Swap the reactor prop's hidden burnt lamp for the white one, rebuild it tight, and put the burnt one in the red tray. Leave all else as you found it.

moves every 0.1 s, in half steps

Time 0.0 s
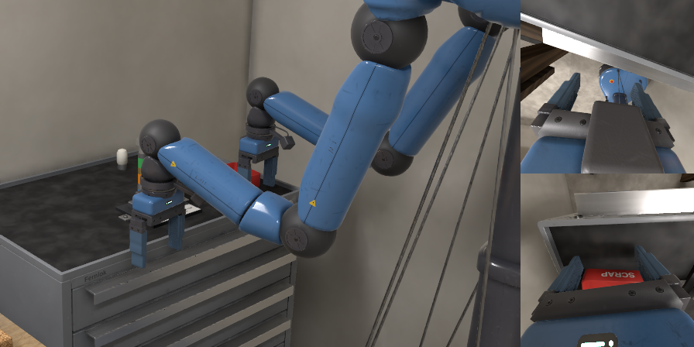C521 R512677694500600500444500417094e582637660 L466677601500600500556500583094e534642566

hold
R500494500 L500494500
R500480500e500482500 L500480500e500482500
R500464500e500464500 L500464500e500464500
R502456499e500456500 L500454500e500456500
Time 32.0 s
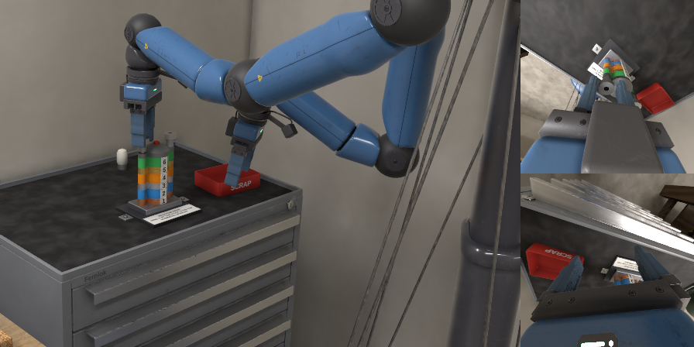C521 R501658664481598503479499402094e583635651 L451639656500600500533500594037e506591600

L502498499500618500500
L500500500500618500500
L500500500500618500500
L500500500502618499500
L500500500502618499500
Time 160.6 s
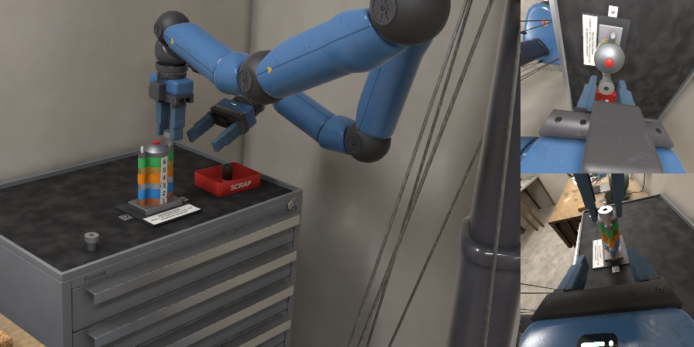C521 R480646684438542434427500568072e570632665 L463639670499600500423500564038e512588608

L502498499502382499500
L500500500502382499500
L500500500500388500479
L500500500500426500500
L500498500500470500500
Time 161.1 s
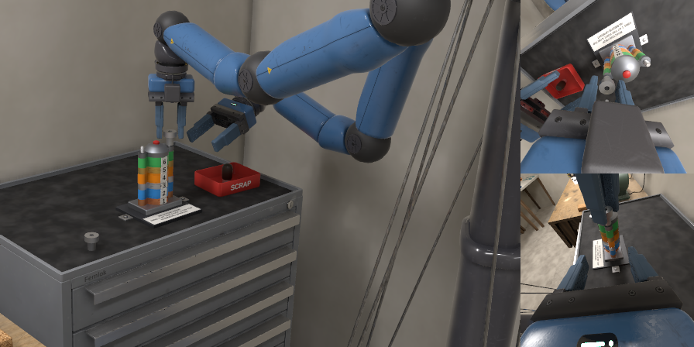C521 R480646684438542434427500568072e570632665 L463639670500600500402500480028e512588608

L502500499500492500500
hold
hold
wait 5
L501500497
hold
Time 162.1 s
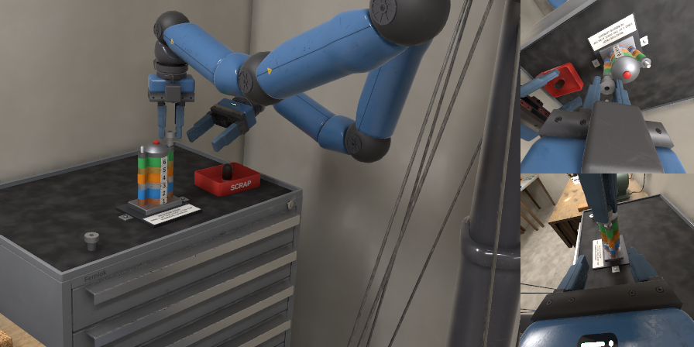C521 R480646684438542434427500568072e570632665 L463639670500600500402500479026e512589607

hold
L502500499500550500500
L502500499500600500500
L502500499500616500500
L502500499500618500500
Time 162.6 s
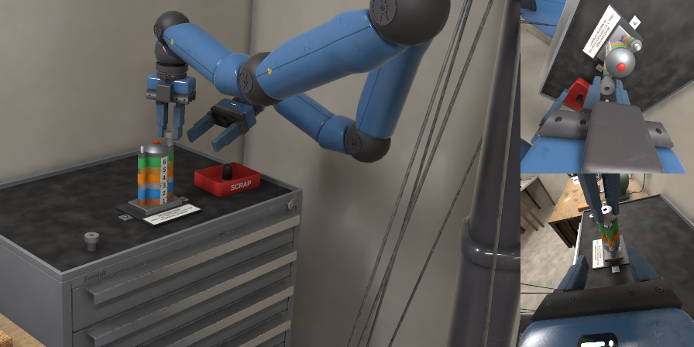C521 R480646684438542434427500568072e570632665 L463639670500600500404500526025e512589607

L501500497500618500500
L499500498500618500500
L499500498500618500500
L500500500500618500500
L500500500500620500500
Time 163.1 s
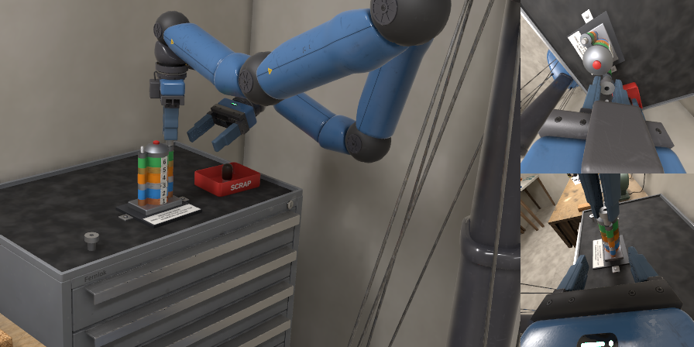C521 R480646684438542434427500568072e570632665 L463639670500600500492500600025e512588607

L500500500500620500500
L500500500500618500500
L500500500500618500500
L500500500501618502500
L500500500501618502500
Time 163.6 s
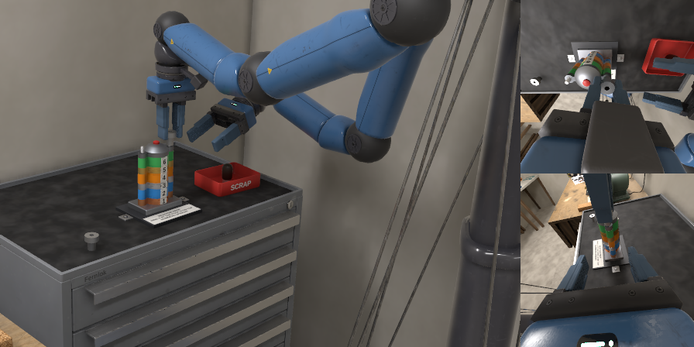C521 R480646684438542434427500568072e570632665 L463639670500600500587500550025e512589607

L500500500500620500500
L500500500500618500500
L500500500500618500500
L500500500500620500500
L500500500500618500500
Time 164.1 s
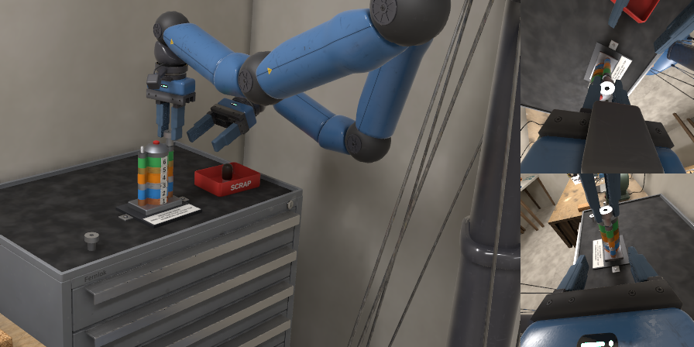C521 R480646684438542434427500568072e570632665 L463639670500600500582500443025e512588607

L500500500500618500500
L502500499500618500500
L502500499500618500500
L502500499500618500500
L502500499500612500512
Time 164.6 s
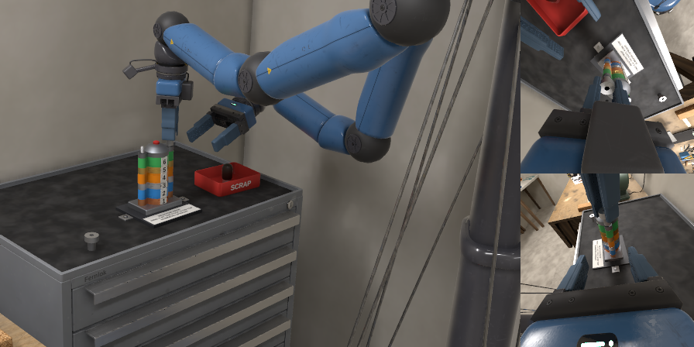C521 R480646684438542434427500568072e570632665 L463639670500600500485500401025e512588608

L502500499500574500500
L502500499500522500500
L500500500500458500500
L500498500500408500500
L500498500501386502500
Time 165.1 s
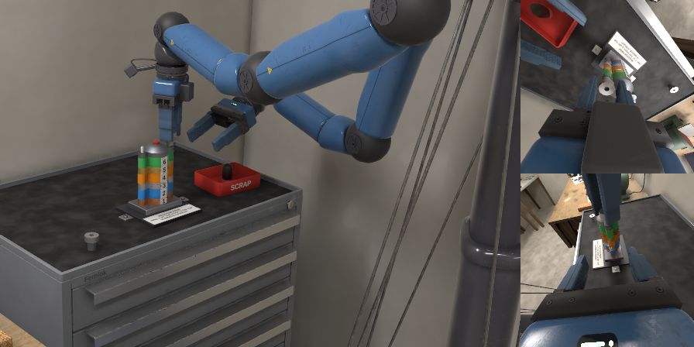C521 R480646684438542434427500568072e570632665 L463640670500600500486500401037e512588608

L500498500501382502500
L502500499500382500500
L501500497500380500500
L501498497500382500500
L500498500500382500500
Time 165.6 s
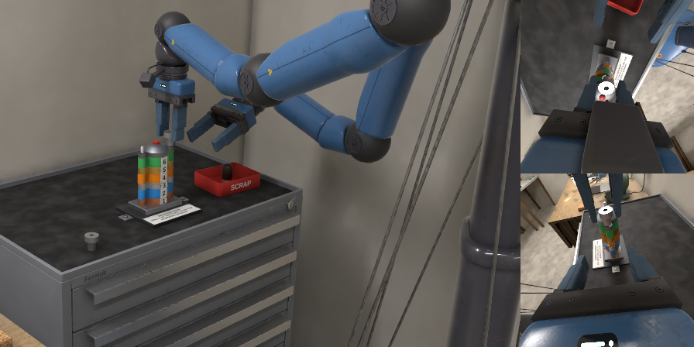C521 R480646684438542434427500568072e570632665 L464639670499600500584500445037e513589607

L500500500502382499500
L500500500502382499500
L502500499500380500500
L500498500500382500500
L500498500500382500500
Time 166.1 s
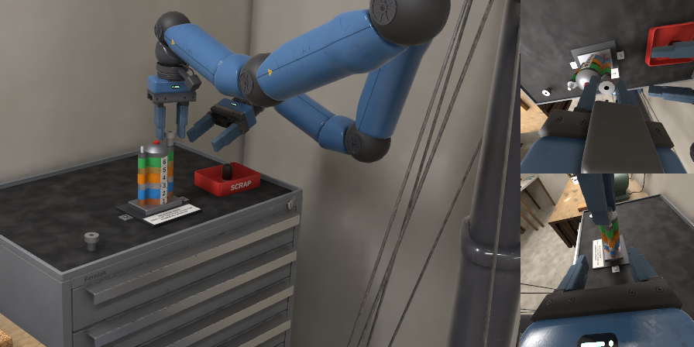C521 R480646684438542434427500568072e570632665 L464639670500600500591500542037e513589607

L500498500500382500500
L502500499500382500500
L502500499500382500500
L500500500502382499500
L500498500502380499500
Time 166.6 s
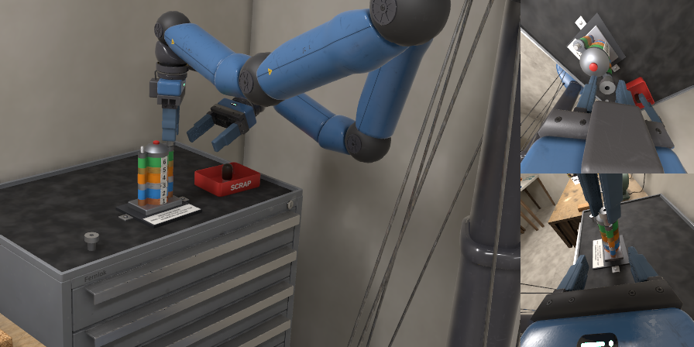C521 R480646684438542434427500568072e570632665 L464639670500600500491500600037e513589607

L499498498500380500500
L500500500500382500500
L500500500500382500500
L502498499500382500500
L502498499500382500500
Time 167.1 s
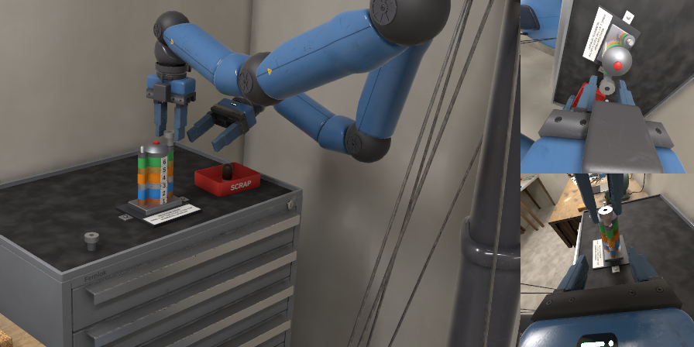C521 R480646684438542434427500568072e570632665 L463639670500600500406500534037e512589607

L500500500500390500479
L500500500500428500500
L500498500500468500500
hold
hold
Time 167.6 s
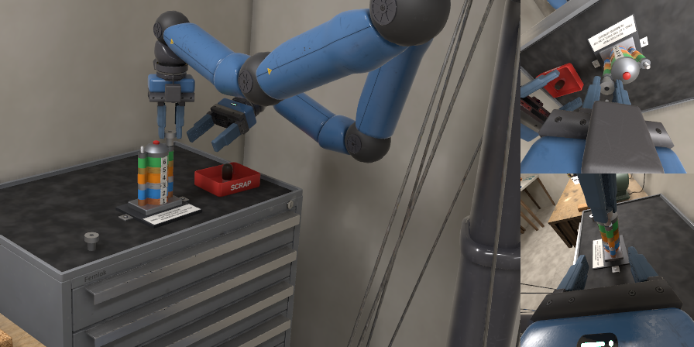C521 R480646684438542434427500568072e570632665 L463639670500600500402500479026e512589607

hold
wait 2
L502500499500550500500
L502500499500600500500
L502500499500616500500
L502500499500618500500
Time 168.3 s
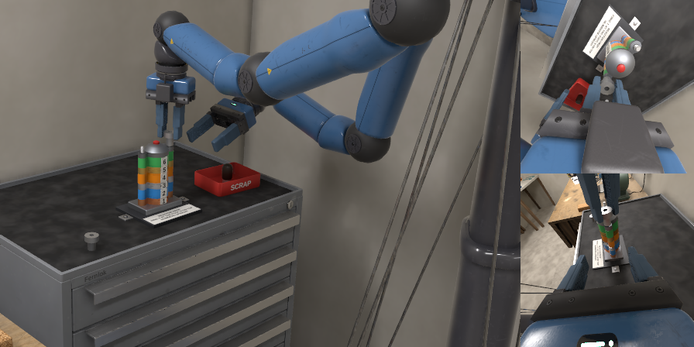C521 R480646684438542434427500568072e570632665 L463639670500600500407500537026e512589607

L502500499500618500500
L502500499500620500500
L502500499500618500500
L503500498500618500500
L503500498500618500500
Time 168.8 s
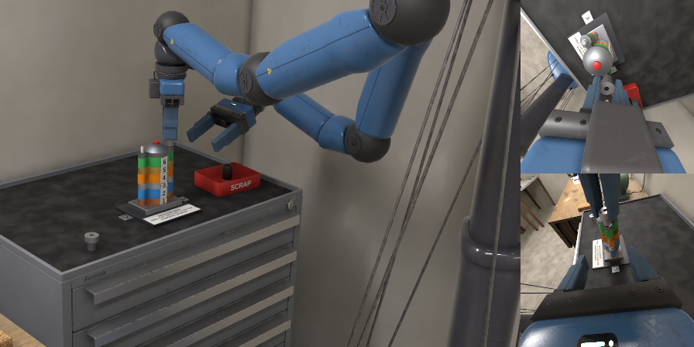C521 R480646684438542434427500568072e570632665 L463639670500600500493500600026e512589607

L503500498500620500500
L502500499500620500500
L502500499500618500500
L501500497500618500500
L501500497500618500500
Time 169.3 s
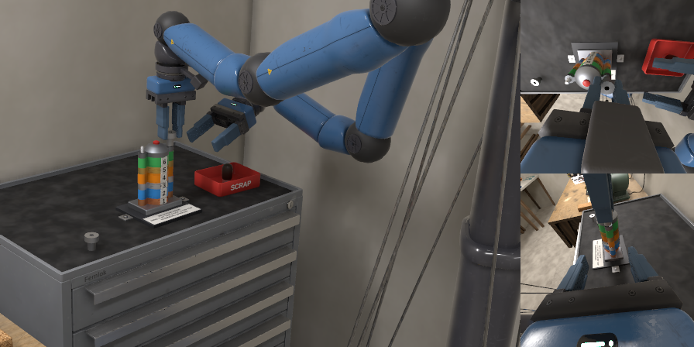C521 R480646684438542434427500568072e570632665 L463639670500600500587500550025e512589607

L501500497498618501500
L501500497498618501500
L501500497500620500500
L501500497500618500500
L501500497500618500500
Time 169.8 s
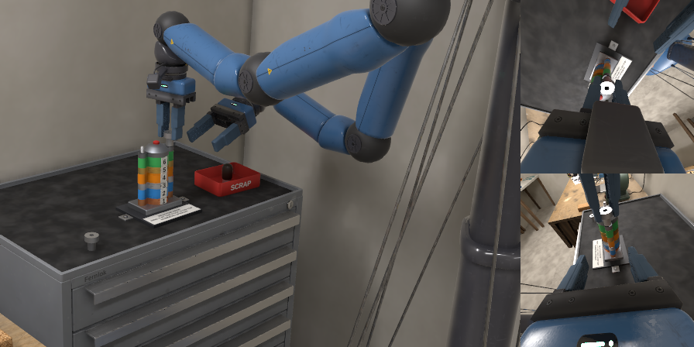C521 R480646684438542434427500568072e570632665 L463639670500600500582500443025e512589607

L501500497500618500500
L501500497500618500500
L501500497500620500500
L501500497500618500500
L501500497500612500512
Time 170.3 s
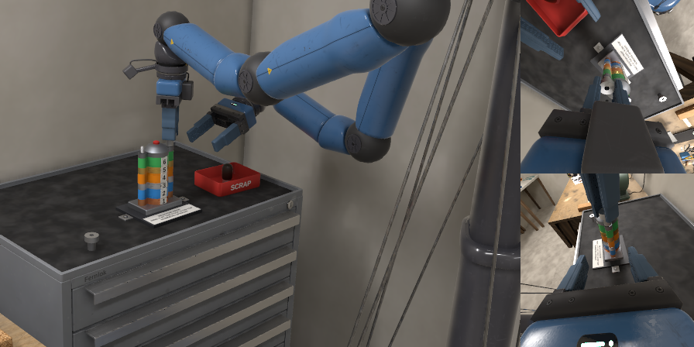C521 R480646684438542434427500568072e570632665 L463639670500600500484500401025e512589607

L501500497500572500500
L501500497500522500500
L502498499501460502500
L500498500501408502500
L500500500500386500500
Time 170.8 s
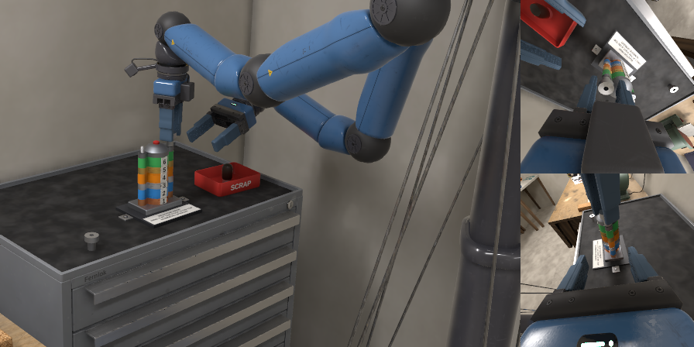C521 R480646684438542434427500568072e570632665 L464639670500600500486500401037e513589607

L500498500500380500500
L500498500500380500500
L500500500500382500500
L500500500500382500500
L500498500500382500500
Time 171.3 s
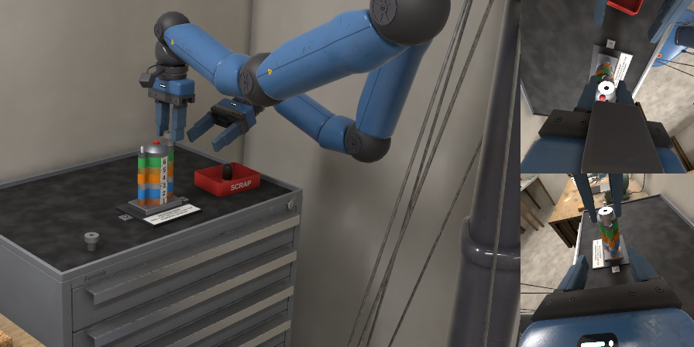C521 R480646684438542434427500568072e570632665 L463639670500600500584500445037e513589607

L500498500500382500500
L502500499500382500500
L502500499500382500500
L500498500500382500500
L500498500500382500500
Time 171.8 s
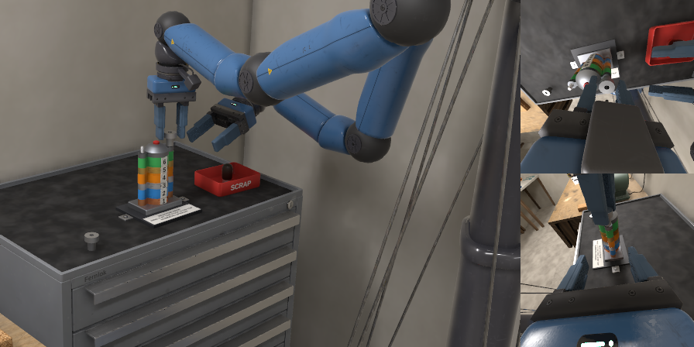C521 R480646684438542434427500568072e570632665 L464639670500600500591500542037e512589608

L500500500501382502500
L500500500501380502500
L502498499502382499500
L502498499502382499500
L499500498500380500500
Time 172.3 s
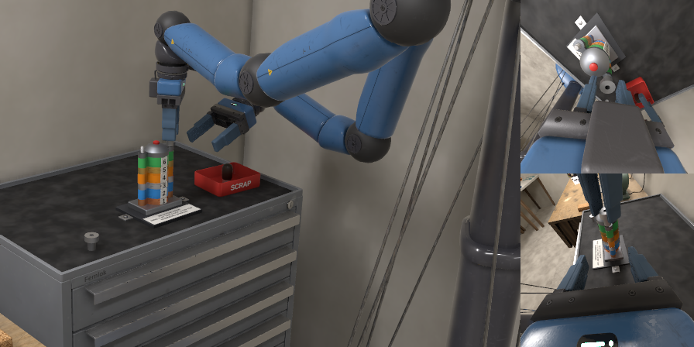C521 R480646684438542434427500568072e570632665 L464639670500600500491500600037e513589607

L500500500500382500500
L500498500500382500500
L500500500500382500500
L500500500500382500500
L502498499500382500500
